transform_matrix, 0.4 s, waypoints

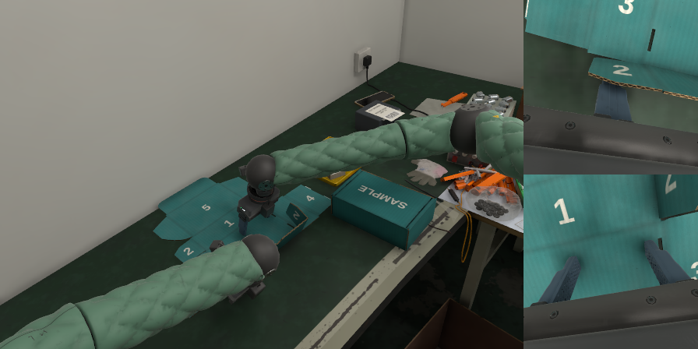R 877 -147 767, 30 2 -96, 6 -100 0, 84. L 717 39 774, 45 3 -89, 6 -100 0, 0. Base. Camera 158 338 1557, 65 -48 -59, -65 -76 -10
right matrix: 0.953 0.061 0.296 0.877 0.058 -0.998 0.018 -0.147 0.296 0.000 -0.955 0.767; gripper: 0.084
left matrix: 0.889 0.063 0.453 0.717 0.055 -0.998 0.030 0.039 0.454 -0.002 -0.891 0.774; gripper: 0.000
base: 0.000 0.000 0.000

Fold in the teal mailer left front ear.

right matrix: 0.954 0.062 0.294 0.878 0.058 -0.998 0.021 -0.146 0.294 -0.003 -0.956 0.759
left matrix: 0.889 0.063 0.453 0.743 0.055 -0.998 0.030 0.047 0.454 -0.002 -0.891 0.778
